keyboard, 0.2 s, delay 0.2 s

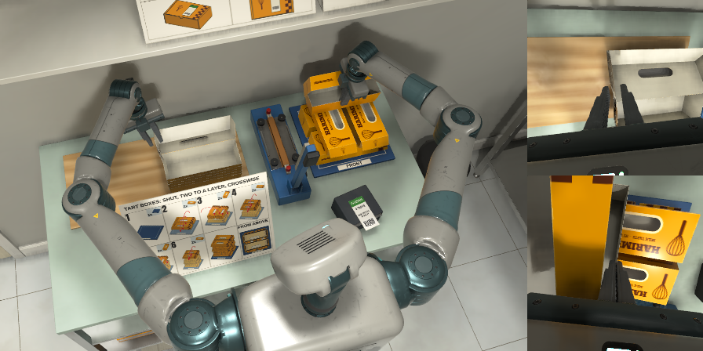R 312 1396 1042, -4 99 14, 26 14 -95, 1. L -297 1414 890, 16 99 5, 91 -16 38, 22. Base. Camera 1578, 3 88 48, 100 -3 0

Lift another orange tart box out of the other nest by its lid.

R> d1 s2 z15 L> x18
